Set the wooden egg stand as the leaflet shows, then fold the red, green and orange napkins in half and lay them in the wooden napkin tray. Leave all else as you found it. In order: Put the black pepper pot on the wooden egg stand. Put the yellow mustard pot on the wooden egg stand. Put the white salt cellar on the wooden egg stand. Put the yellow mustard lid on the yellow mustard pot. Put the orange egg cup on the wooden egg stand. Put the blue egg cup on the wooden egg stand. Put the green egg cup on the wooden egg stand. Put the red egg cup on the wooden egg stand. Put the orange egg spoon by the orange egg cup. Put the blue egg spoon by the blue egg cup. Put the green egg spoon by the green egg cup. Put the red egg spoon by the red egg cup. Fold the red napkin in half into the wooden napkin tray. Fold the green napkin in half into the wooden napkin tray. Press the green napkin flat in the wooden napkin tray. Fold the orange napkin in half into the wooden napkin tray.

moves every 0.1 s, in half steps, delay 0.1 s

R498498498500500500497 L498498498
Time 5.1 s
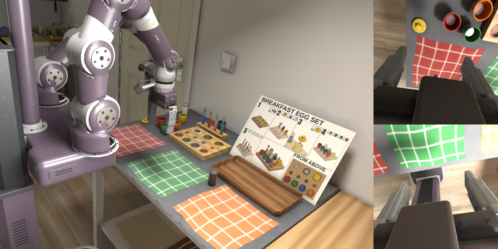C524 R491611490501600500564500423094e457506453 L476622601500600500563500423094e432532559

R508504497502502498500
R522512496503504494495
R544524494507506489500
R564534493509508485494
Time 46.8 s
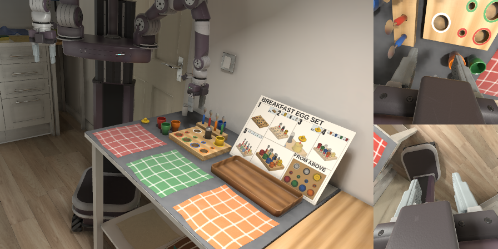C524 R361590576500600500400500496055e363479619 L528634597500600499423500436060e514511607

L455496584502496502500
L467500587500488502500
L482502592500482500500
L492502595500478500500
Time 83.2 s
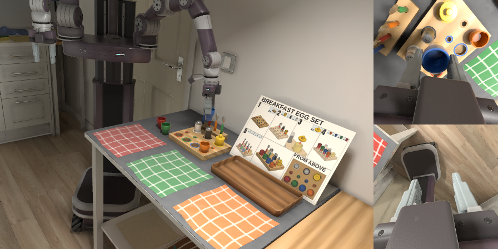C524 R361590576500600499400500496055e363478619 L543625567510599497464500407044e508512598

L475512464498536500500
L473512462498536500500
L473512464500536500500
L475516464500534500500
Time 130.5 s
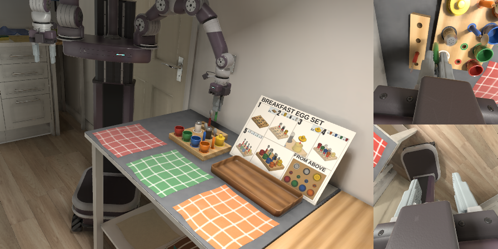C524 R361590576500600500400500495055e363478618 L551626578500600500423500436011e515516606

L419502465
L432524474
L448548480
L471562490
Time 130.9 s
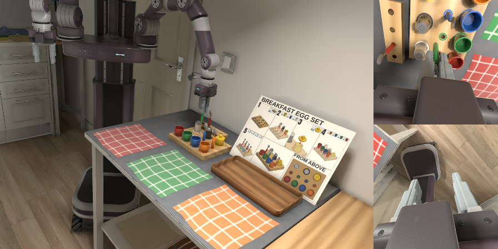C524 R361590576500600499400500495055e363478618 L535628571500600500423500436011e507515599

L492560499
L498546502
L498530502
L498514502
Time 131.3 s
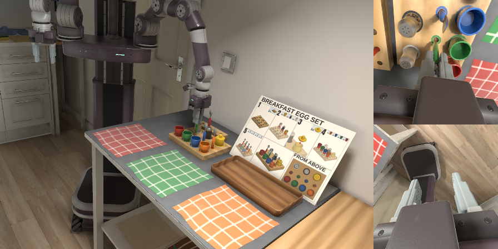C524 R361590576500600499400500495055e363478618 L531641569499600500423500436011e508524595

hold
L498498502
hold
hold
L498502502
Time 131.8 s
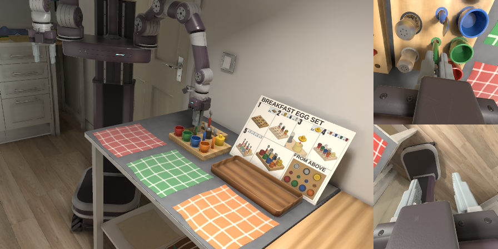C524 R361590576500600499400500496055e363478618 L531643569500600500423500436011e508526595

L496506502
L496506500
L498506500
L500506502
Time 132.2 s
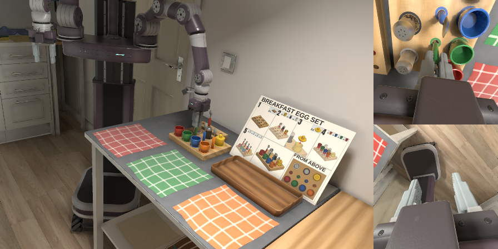C524 R361590576500600499400500495055e363478618 L531644569500600500423500436011e508527595

L500508502
L498508502
L498506502
L498506502
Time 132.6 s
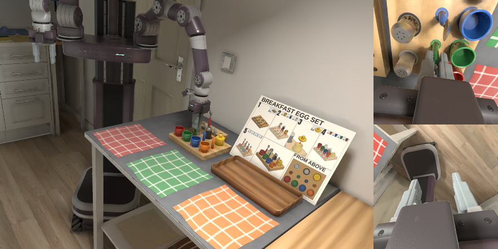C524 R361590576500600499400500495055e363478618 L531646569499600500423500436011e509529594

L498508502
L498508502
L498506502
L498506502
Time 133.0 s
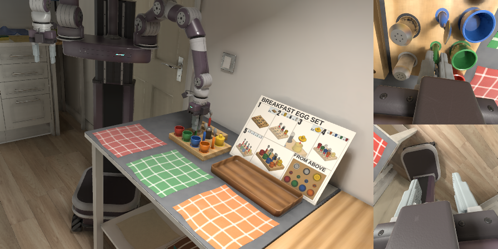C524 R361590576500600499400500495055e363478618 L531648569500600500423500436011e509530594

L498508502
L498508502
L498498502
hold
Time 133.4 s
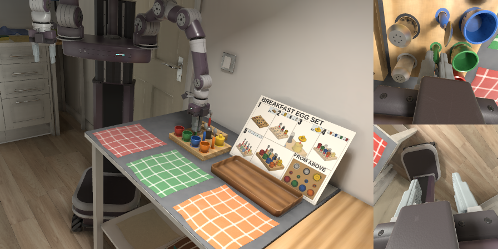C524 R361590576500600499400500495055e363478618 L531650569500600500423500436011e509532594

hold
hold
hold
hold
L498498500500500500511
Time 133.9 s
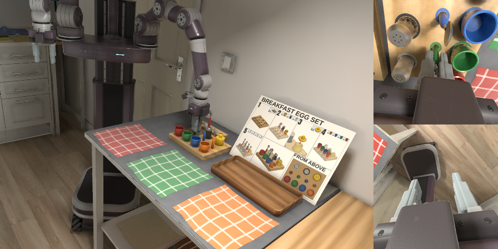C524 R361590576500600499400500495055e363478618 L531650569500600500423500436011e509532594

hold
hold
L500486502
L500468502
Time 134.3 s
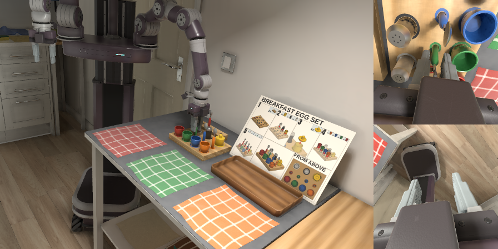C524 R361590576500600499400500495055e363478618 L531650569499600500423500436022e509532594

L498442502
L498422502500500500504
L503412508
L507416515500500500504
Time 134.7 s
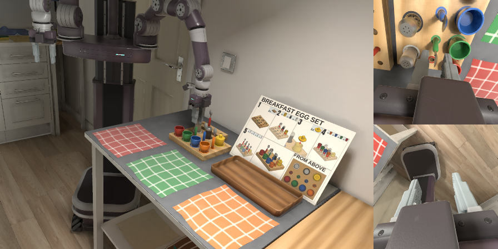C524 R361590576500600500400500495055e363478618 L531637569500600500423500436026e507522596

L519440537
L535472561502500502503
L545492576
L547498580500500500503
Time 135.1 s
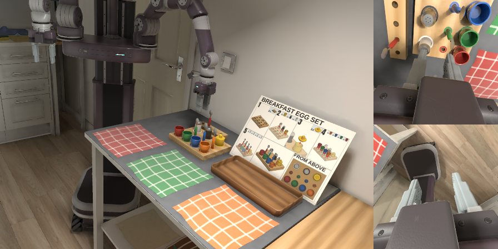C524 R361590576500600500400500495055e363478618 L537626579499600500423499437032e508512603

L545500580
L543500581
L538514571
L531536558
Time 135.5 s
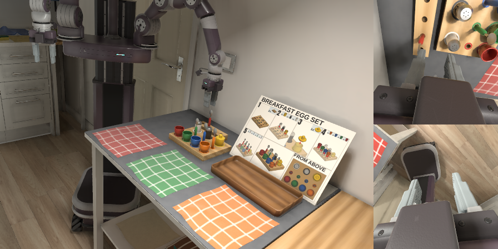C524 R361589576500600500400500496055e363478618 L547627595499600499423499437035e515511613

L519552537
L507560515
L498552504
L496536502
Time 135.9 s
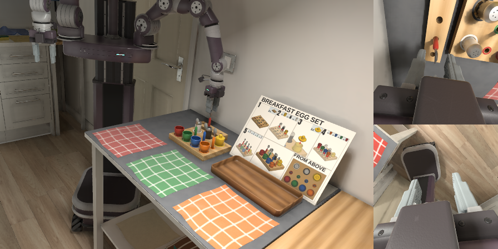C524 R361589576500600499400500496055e363478618 L550639601499600500423499437035e521519617

L496518502
hold
hold
hold
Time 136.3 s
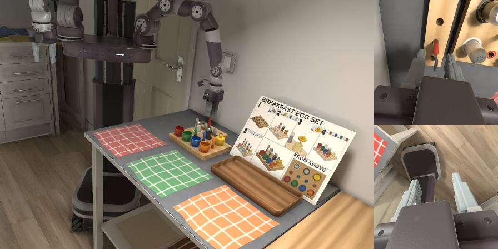C524 R361590576500600499400500496055e363478618 L550642602500600500423499437035e522524616

L498510500
L498522500500500500494
L498526500
L498524500500500500491
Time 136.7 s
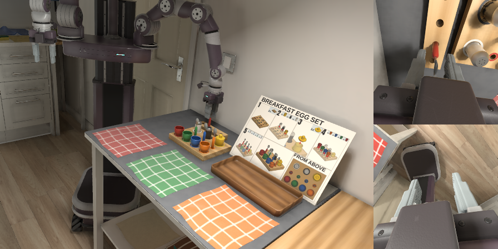C524 R361590576500600499400500495055e363478618 L550646601499600500423499437035e523526616

L498520502
L498516502
hold
hold
